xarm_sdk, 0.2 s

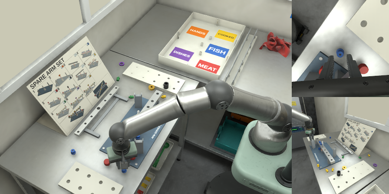R 537 419 53, 0 0 -100, 71 70 0, 28. Camera 181 891 1089, 32 -60 -73, -88 -48 0
arm.set_servo_cartesian([537.4, 419.3, 52.5, -179.8, 0.1, 134.8])
arm.set_gripper_position(217)

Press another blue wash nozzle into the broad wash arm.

arm.set_servo_cartesian([537.4, 419.4, 41.5, -179.8, 0.1, 134.9])
